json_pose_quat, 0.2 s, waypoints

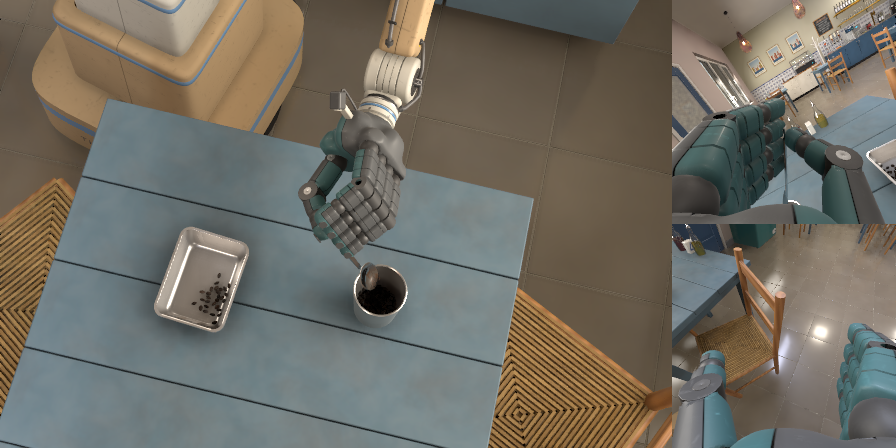R 636 -260 969, 65 47 -60, 59 -80 1, 156, tips 0 -96 181, 43 93 184, 14 93 184, -14 93 184, -43 93 184. L 474 624 1000, 99 13 7, 15 -85 -50, 0, tips 0 13 179, 43 -9 183, 14 -9 183, -14 -9 183, -43 -9 183. Camera 974 802 2499, -32 -11 -94, -46 89 5
{"right": {"position": [0.636, -0.260, 0.969], "rotation": [0.136, -0.849, -0.282, -0.425], "gripper": 0.156, "thumb": [0.000, -0.096, 0.181], "index": [0.043, 0.093, 0.184], "middle": [0.014, 0.093, 0.184], "ring": [-0.014, 0.093, 0.184], "little": [-0.043, 0.093, 0.184]}, "left": {"position": [0.474, 0.624, 1.000], "rotation": [0.235, -0.667, 0.135, -0.694], "gripper": 0.000, "thumb": [0.000, 0.013, 0.179], "index": [0.043, -0.009, 0.183], "middle": [0.014, -0.009, 0.183], "ring": [-0.014, -0.009, 0.183], "little": [-0.043, -0.009, 0.183]}}

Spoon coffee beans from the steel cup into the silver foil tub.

{"right": {"position": [0.636, -0.259, 0.969], "rotation": [0.136, -0.849, -0.282, -0.426]}, "left": {"position": [0.474, 0.626, 0.999], "rotation": [0.228, -0.670, 0.128, -0.695], "thumb": [0.000, -0.003, 0.172], "index": [0.043, -0.001, 0.179], "middle": [0.014, 0.003, 0.178], "ring": [-0.014, 0.002, 0.178], "little": [-0.043, 0.002, 0.178]}}
